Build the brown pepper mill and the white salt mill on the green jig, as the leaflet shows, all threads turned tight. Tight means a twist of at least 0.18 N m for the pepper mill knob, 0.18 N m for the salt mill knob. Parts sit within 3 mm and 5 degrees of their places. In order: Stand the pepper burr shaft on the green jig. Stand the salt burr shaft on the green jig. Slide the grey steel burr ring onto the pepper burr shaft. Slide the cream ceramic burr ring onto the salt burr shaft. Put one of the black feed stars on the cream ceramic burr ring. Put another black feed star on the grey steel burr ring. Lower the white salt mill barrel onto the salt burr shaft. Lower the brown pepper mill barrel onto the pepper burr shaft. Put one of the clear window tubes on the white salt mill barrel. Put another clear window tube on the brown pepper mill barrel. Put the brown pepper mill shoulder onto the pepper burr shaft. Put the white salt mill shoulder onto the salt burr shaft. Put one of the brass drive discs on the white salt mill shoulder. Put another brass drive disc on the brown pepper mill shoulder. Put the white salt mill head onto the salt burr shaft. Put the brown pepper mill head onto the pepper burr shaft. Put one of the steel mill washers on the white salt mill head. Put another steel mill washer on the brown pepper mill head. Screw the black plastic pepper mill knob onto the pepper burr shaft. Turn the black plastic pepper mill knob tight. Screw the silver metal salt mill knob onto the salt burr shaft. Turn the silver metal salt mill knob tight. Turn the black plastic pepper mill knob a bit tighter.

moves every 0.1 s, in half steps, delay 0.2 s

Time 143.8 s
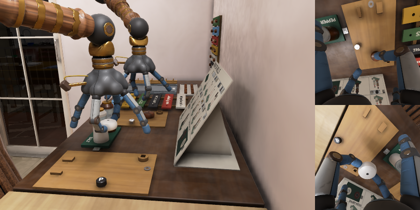C517 R462564418501600500526500597046t500466664i621500675m500532663r382500676e391469344 L482566499499600500452500588060t500540671i646500657m500460671r355500657e430450577

R462436577501522502500 L517536518
R461448576501520502500 L504518507
R463468567500516500500
R474496548500512500500
R486518526501508502500
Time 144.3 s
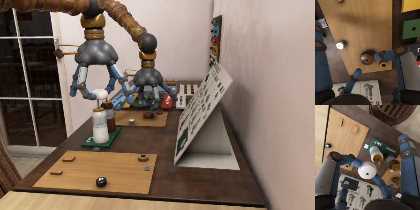C517 R452546439501600500546500589046t500466664i621500676m500532663r384500677e395471351 L490580506500600500452500588060t500540671i646500658m500460671r355500657e428456573

R496516508501504502500
R496506501 L499498498
hold
R497498499
hold
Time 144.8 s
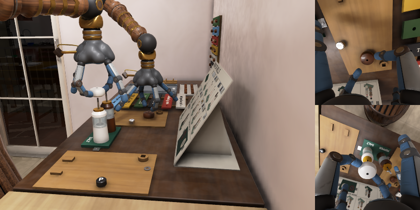C517 R449548446500600500552500586046t500466664i621500676m500532663r384500677e396474356 L490580506500600500452500588060t500540671i646500658m500460671r355500657e428456573

hold
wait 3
R498500497 L498498497
hold
hold
hold
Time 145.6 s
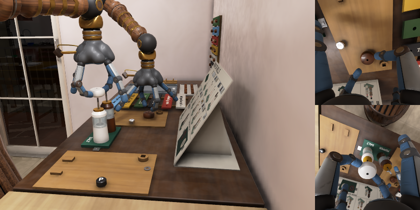C517 R449548446500600500551500586046t500466664i621500676m500532663r384500677e396474356 L490580506500600500452500588060t500540671i646500658m500460671r355500657e428456573

R497508499e504498502 L497512499
R497522499e501502504 L496528498
R499536498e496510508 L496538498
R499544498e494516509 L497538499
R499540498e494514509 L497528499
R497530499e496510508 L497516499
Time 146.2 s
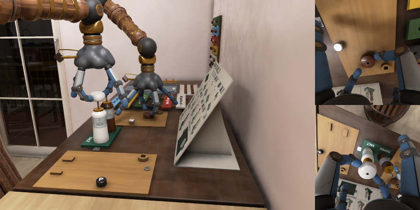C517 R449553446500600500551500586046t500466664i621500676m500532663r384500677e396475356 L490585505500600500452500588060t500540671i646500658m500460671r354500657e428460570

R496516501
R497504499 L497500499
hold
hold
Rt500505497m499493497 Lt500498498m500503496
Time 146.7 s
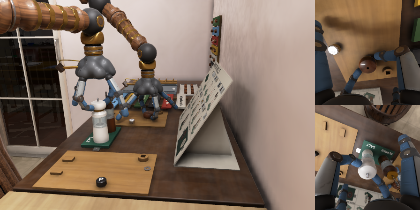C517 R449560446500600500551500586046t500466664i621500676m500532663r384500677e394477357 L489590505500600500452500588060t500539670i646500657m500460671r354500657e427462568

R499498498t500502499m500497499 Lt500495493m500505493
Rt500500501m500501500 Lm500505493
R497494499t500499502m500501500 Lm500505496
R496478498t500498503m500502500 Lt500499500m500501500
R497458499t500498503m500502502 Lt500500504i497500502m500504499r502500502
R497440499t500494507i505500497m500507508r495500497 Lt500497503i493500506m500508497r505500504
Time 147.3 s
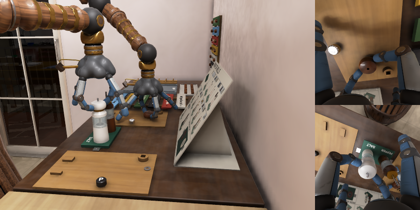C517 R449559446500600500551500586050t500464666i621500676m500534663r384500677e394477357 L490590505500600500452500588050t500535664i646500657m500466664r354500657e427462568

R499434496500502500500t500497504i514500491m500506508r484500492 Lt500495500i492500506m500510495r508500506
R519446478t500498502i515500491r483500491e515472486 Lt500494497i492500506m500508496r508500506
R538464456500504500500t500499500i515500490r480500487e511470481 L498496501t500491492i492500506m500510495r508500506
R556478437500506500500t500501499i512500490r485500489e506472480 L498486501t500491491i492500505r508500505
R568490425500506500500t500501499i508500493r488500491e504476481 L496470498i492500505r508500505
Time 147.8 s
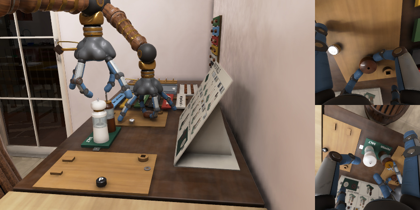C517 R452545442501600500553500585061t500460672i634500667m500540671r369500669e397472354 L489590505500600500452500588047t500535668i637500665m500468663r362500664e427462568

R571506422500506500500t500499500i506500494e503482486 L494444494t500493494i492500505r508500505
R569520423500506500500t500499500r497500497e504488492 L489420490500498500500t500493496i492500505r506500504
R565536428499506498500i503500498r499500499e504494499 L483404485500496500500i492500505r506500504
R560548432499506498500r499500499e505502508 L474400479i491500504r506500504
R555562438501508497500r496500497e507510517 L470400472499496503500i492500504r507500504
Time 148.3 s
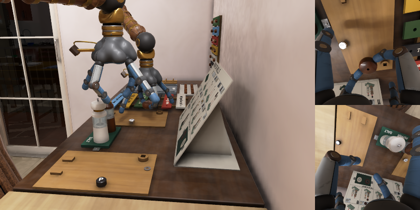C517 R471546422500600500557500582061t500460671i645500658m500540671r356500659e397466349 L488576504501600500451501587047t500534664i625500672m500468663r374500671e429456574

R549574444501508497500r497500497e508514523 L463406465r507500504
R544582450499506498500r499500499 L455412458501498502500r506500503
R541586456499506498500 L448420450501496502500
R535590463498506497500 L440432441e516474485
R529588467499506496500 L434448436499498503500e518482476
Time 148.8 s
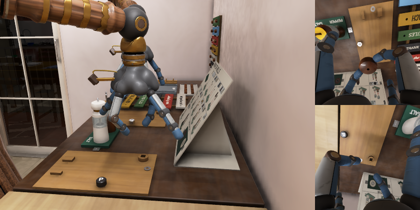C517 R486565406499600500562500578061t500460671i646500658m500540671r354500657e398469353 L479550495501600500448500586047t500534664i616500677m500468663r383500676e431443581

R520568475499504496500 L428468430498498501500e517498467
R510548486498504497500 L424488428500496500500e516512459
R502524496 L428510430e515526450
L435526437499498503500e510534450
R498498501 L450530454e505532461
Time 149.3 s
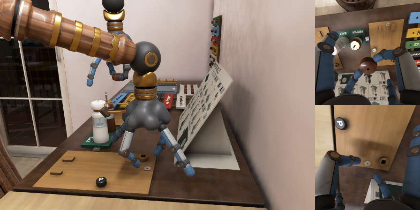C517 R492584399500600500566500575061t500460671i646500658m500540671r354500658e402474363 L460541477501600500446501584047t500534664i616500677m500468663r384500677e435439575

R498498501 L467526471500498500500
L482516488
hold
hold
hold
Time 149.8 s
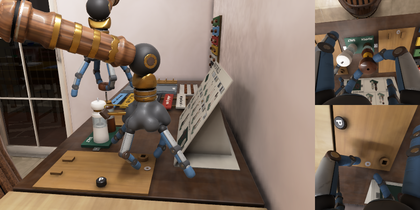C517 R492585399501600500566500575061t500460671i646500658m500540671r354500658e401474364 L451548467500600500444500583047t500534664i616500677m500468663r384500677e436446566

hold
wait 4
R498496504
hold
hold
hold
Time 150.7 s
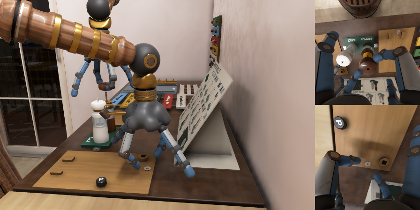C517 R492584399501600500566500575061t500460671i646500658m500540671r354500658e401474364 L451548468500600500444500583047t500534664i616500677m500468663r384500677e436446566

R497510499t500504496m500494493 L498504501
R498522501t500512492m500489492 L499510498
R497526502t500512493m500488493 L499516498
R497526502m500490497 L498522501
R497520502 L498532501
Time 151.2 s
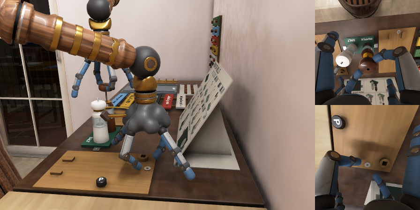C517 R493587400500600500566500575050t500465667i646500658m500535666r354500658e402475366 L451549467500600500444500583047t500534664i616500677m500468663r384500677e436447566

R498512501t500501499 L497540499m498510495
Rt500502500 L497536499e496516491
Rt500492503m500498499 L497524499
Rt500495501i498500502m500495497r503500502 L498510501
Rt500503499i500500499m499500500r500500499
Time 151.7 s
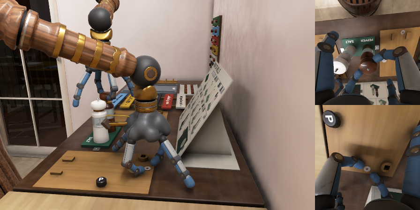C517 R493592400500600500566500575032t500473663i646500658m500525663r354500658e402477369 L451558467500600500445500583047t500534664i616500677m499468663r384500677e435452564

Rt500507499m500501501r499500499
Ri502500498
Rt500502500i503500497m500498501 Lt500494497m500507497
Rt500505500m500495500 Lt500498499m500503499
L498498501t500501501m500499500
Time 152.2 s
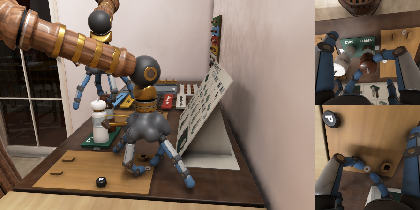C517 R493592400501600500566500575029t500476663i642500661m500524663r354500657e402477369 L451560467500600500445500583047t500534664i616500677m499468663r384500677e434452564

Rt500505500m500495500
Rt500505500m500495500 L498494501t500502503m500498500
Rt500505500m500495500 L498478501t500503504m500498501
Rt500505500m500495500 L498460501t500507508i506500497m500493508r495500497
Rt500501500m500499500 L497440502t500503505i517500491r484500491
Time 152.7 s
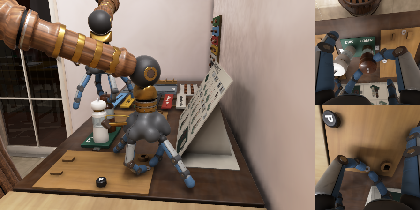C517 R493592400501600500566500575016t500482663i641500662m500518663r354500657e402477369 L451559467500600500444500583051t500536666i616500677m499466664r384500677e434452564

Rt500502498i503500497m500496497r502500502 L494428506t500501502i517500491r480500488e510462512
Rt500503496i499500501m500494495r507500506 L491440523500496500500i516500490r480500488e503464527
Ri496500503r507500506 L486466545502490499500t500499498i514500490m501501500r485500489e491478542
Rt500505497i495500504r508500506 L480502568502488499500i512500490m501501500r491500493e476500554
Ri494500504m500494496r508500506 L477532582502486499500t500501500i508500493r496500496e465514564
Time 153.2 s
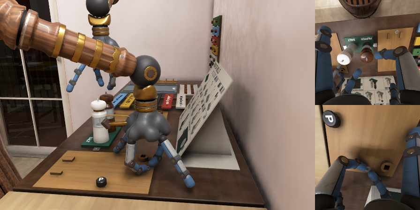C517 R493592400501600500566500575013t500484663i640500663m500516663r356500659e402477369 L450544470501600500443500582062t500540672i633500668m499459672r364500666e436444569

R497490502i493500505r508500506 L476552583502486499500t500501501i503500497e460524560
R497482499r508500505 L476562580502486499500i505500496e459528554
R496478498i492500505r508500505 L477566575503484498500r495500496e459530546
R493474497i494500504r507500504 L480570571503484498500e459532539
R478460495i494500503r507500504 L479574566503486498500r495500496e460534534
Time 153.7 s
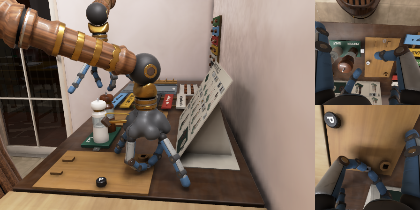C517 R493590400500600500566500575012t500484664i633500668m500516664r368500669e402476368 L445553490502600501433500574061t500541672i642500661m500460671r359500662e426447586

R458446494i495500503r506500503e475490447 L480576564503486498500r498500498e459536529
R441434501e464490435 L482578557503486498500e461538521
R428426511i495500502e458492436 L486576548501486497500r499500499e466538513
R422428523e460496447 L489562531501488497500
R420432535e468496461 L494542516502492499500
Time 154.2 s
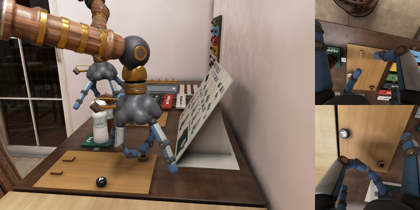C517 R485578399501600499566500575012t500484664i625500673m500516664r378500674e395474354 L440574509503600504423500564061t500541672i646500657m500460671r356500659e414457595

R423438546e476498475 L496522505
R426444555e484502487
R430450568e494504499
R433454577e505506511
R442460586e515508523
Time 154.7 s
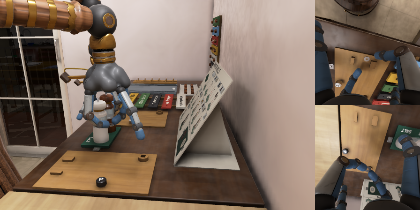C517 R464560410502600499566499575012t500484664i621500674m500516664r379500674e384474343 L439585513503600505419500559061t500541672i646500657m500460671r355500659e410462596

R449468593e526512536
R462478599e535512549
R474486596e539512556
R486492576e533510550
R494498552e524506537
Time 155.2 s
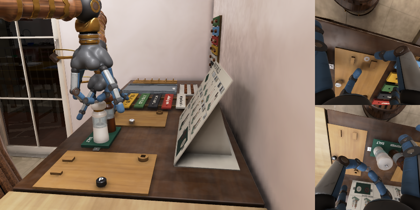C517 R450550433501600499566500575012t500484664i621500674m500516664r379500674e388477349 L439585513504600505419500559061t500541672i646500657m500460671r355500659e410462596

R498498525
hold
hold
hold
hold
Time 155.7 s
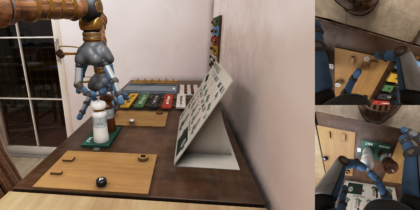C517 R449549446500600499566500575012t500484664i621500674m500516664r379500674e394478357 L439585513503600505419500559061t500541672i646500657m500460671r355500659e410462596

hold
hold
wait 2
R497500495 L498498497
hold
hold
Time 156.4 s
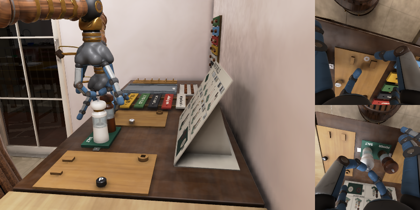C517 R448549446501600499566500575012t500484664i621500674m500516664r379500674e394478357 L439585513504600505419500559061t500541672i646500657m500460671r355500659e410462596

hold
R499506498 L496510498t500495495m500506493
R498514497 L496522498t500488491m500511491
R498520497 L496526498t500488492m500512493
R498520497 L499526498m500510497
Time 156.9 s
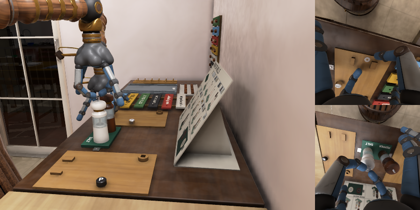C517 R448551445501600499566500575012t500484664i621500674m500516664r379500674e393478357 L439586513503600505420500559055t500537669i646500657m500463668r355500659e410463595

R497512499 L499520498
L497512499t500499500m500505500
L497504499t500498500
Lt500497500r499500499
Lt500507501m500501499
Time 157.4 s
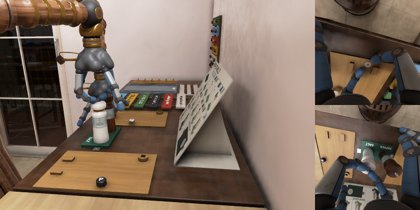C517 R448554445501600499566500575012t500484663i621500674m500516663r379500674e392480357 L439592513503600505420500559032t500527663i646500657m500476663r355500659e409466593

Lt500501499i497500503m500504498r501500501
Rt500503497m500495497 Lt500500498i493500506m500510497r505500504
Rt500501499m500498499 Li493500506r508500506
R497498499t500499500m500501500 Li492500506r509500507
R497496499t500499500m500502500 Lt500499499i492500506r508500506
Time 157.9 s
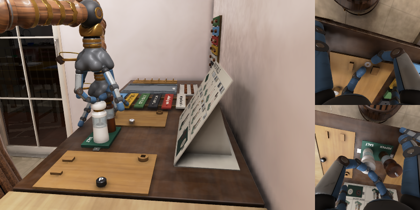C517 R448554445501600499566500575013t500484663i621500674m500516663r379500674e392480357 L439592513504600505419500559025t500527662i642500661m500483661r357500661e409466593

Rt500498500m500503500 Lt500498500i492500506r508500506
R499496498t500496500i503500498m500504500r497500498 Li492500506m500501500r508500505
R499494498t500492500i513500493m500508500r487500492 Li492500506m500501500r508500505
R499480498i515500491m500506500r482500488 Lt500499500i492500506m500502500r507500504
R498470494i514500491r482500488 Li493500505r508500504
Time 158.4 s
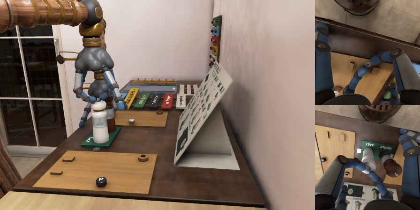C517 R448553445501600499566500575019t500481663i622500673m500519663r377500673e392480357 L439592512503600505420500559019t500525661i637500665m500487660r368500669e409466593

R503480472i513500491r488500491 Lt500499500i496500503r507500504
R510500446i510500493r493500495 Lt500499500m500501500r507500504
R516516425i507500495r496500497e477488458 Lt500499500m500501500
R512516445 Lt500499500m500501500
R503506479r499500499 Lt500499500m500501500
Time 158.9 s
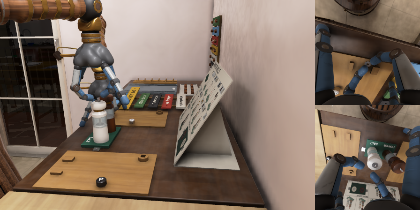C517 R450550437501600500566500575030t500475663i644500660m500524663r356500659e391478353 L439592513503600504420500559015t500524661i636500666m500489660r374500672e409466594

Ri501500499 Lt500499500m500501500
Lm500501500
R498498501i502500498 L498498501500500500500t500499500m500501500
Lm500501500
Lt500499500m500501500
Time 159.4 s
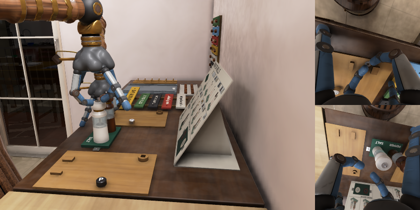C517 R451552432501600500566500575030t500475663i644500659m500524663r354500658e388477349 L439591513503600504420500559013t500522661i635500667m500490660r376500673e409466594

Lm500501500
Lt500499500m500501500
Lm500501500
Lt500499500m500501500
Lm500501500
Lt500499500m500501500
hold
Lm500501500
Lt500499500
Lm500501500
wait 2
Lt500499500m500501499
hold
Lm500501500
hold
Lm500501500
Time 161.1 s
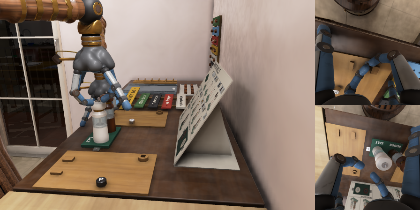C517 R452552432501600499566500575030t500475663i644500659m500524663r354500658e388477349 L439591513503600504420500560004t500518661i634500668m500495660r377500674e409466594

hold
Lt500499500
hold
Lm500501500
hold
hold
Lm500501500
Lt500499500
hold
hold
Lm500501500
hold
hold
Lt500499500
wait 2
R497500502 L497500499i501500499m500501500
R494498516 L497488499i502500499m500498500r499500499
R490498535 L497476499t500504501m500490502r489500493
R485496553 L497470499502500499500t500507502i508500494m500482503
R483494559 L498472501t500507502i506500495m500482503r481500487
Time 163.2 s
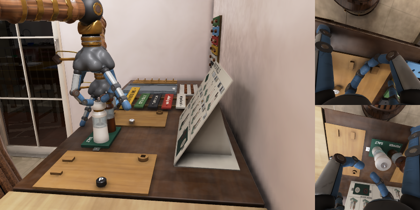C517 R451552434500600500566500575030t500475663i644500659m500524663r354500658e389477350 L439590513503600505420500560000t500516661i635500667m500497660r378500674e409466594

R489486538503500501500 L498482501r484500488
R497480507 L498492501500498500500i505500496r489500492
R504490466500500500500 Li505500496r495500496
R510508436e484488465 Li505500496
R516524415e473488455 Li505500496
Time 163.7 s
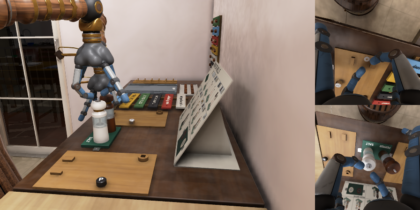C517 R449549444500600500566500575030t500475663i644500659m500525663r354500658e392479356 L439585513504600505419500559026t500523663i639500663m500477663r355500659e410463596

R520534406e467492457
R521540405e465496461
R520540406e468496466 L497500499
R518542407e470496469
R520542406e474496474
